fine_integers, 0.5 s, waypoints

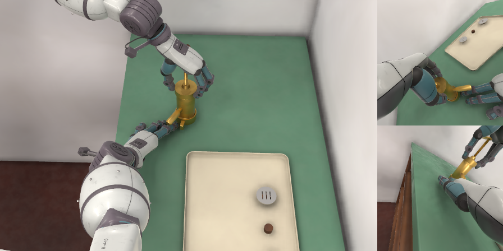R 710 -6 762, 15 12 -98, 82 55 19, 35, tips 73 128 92, 37 177 120, 7 190 125. L 860 69 930, 2 3 -100, -80 60 0, 53, tips 19 -20 153, 30 -93 154, 5 -95 154. Base. Camera 488 -814 1937, 25 58 -77, 92 -39 1
70956,-629,76244,14360,26898,2669,3547,7285,12772,9200,3721,17702,11971,682,19017,12513,86028,6904,92990,-13820,27832,253,5306,1941,-2043,15282,2970,-9257,15421,510,-9521,15405,0,0,0

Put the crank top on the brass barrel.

70803,-543,75877,14256,27131,2378,3233,7267,12784,9193,3712,17700,11973,885,18414,13139,85818,6986,92290,-3760,30924,3,3818,2348,-4956,14682,2924,-7379,15035,583,-8597,15210,-8,-21,-2
